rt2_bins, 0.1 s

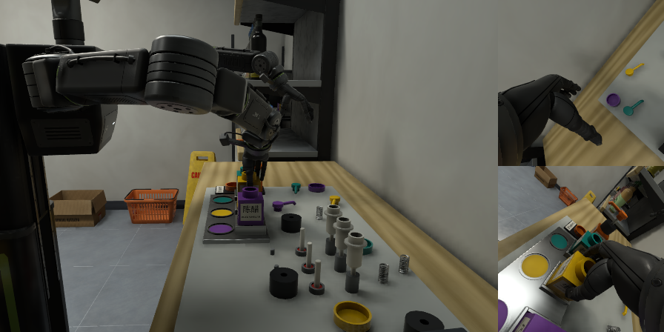R 461 -106 957, -4 1 -100, 16 99 0, 52, tips 13 7 105, 18 71 106, 3 71 105, -10 71 102, -23 67 92. L 662 130 1092, 1 0 -100, -92 40 0, 81, tips 13 10 103, 18 -89 104, 3 -90 105, -11 -90 102, -24 -88 86. Base. Camera 275 -942 1217, 21 95 -24, 98 -22 0

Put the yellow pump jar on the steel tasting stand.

0 128 128 126 128 128 128 139 128 128 128 128 128 128 128 128 128 128 128 128 128 128 128 128 128 128 128 128 128 0 128 128 128 128 128 128 128 128 128 128 128 128 128 128 128 128 128 128
